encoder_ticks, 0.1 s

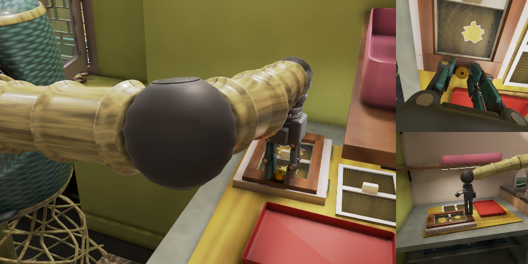R joints 106 42 71 109 99 79 6, 709 -141 70, 0 0 -100, 84 -55 0, 36. Torso joints 534. Camera 456 -902 564, 7 89 -45, 100 -7 0
3258,2530,2860,3283,3175,2950,2121,36,534

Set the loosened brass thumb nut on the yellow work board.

3271,2528,2844,3284,3183,2941,2418,36,534
